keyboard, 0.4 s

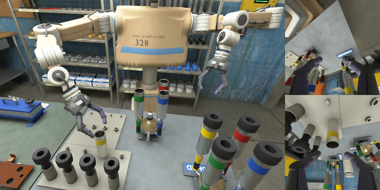R -164 435 438, 53 82 -21, 38 -1 93, 63, tips 0 -40 146, 0 40 146. L 325 357 622, -21 94 -28, 79 0 -61, 54, tips 0 36 146, 0 -35 147. Base. Camera 1357, 1 54 84, 100 -3 0

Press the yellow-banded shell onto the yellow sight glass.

R> a1 f12 x1
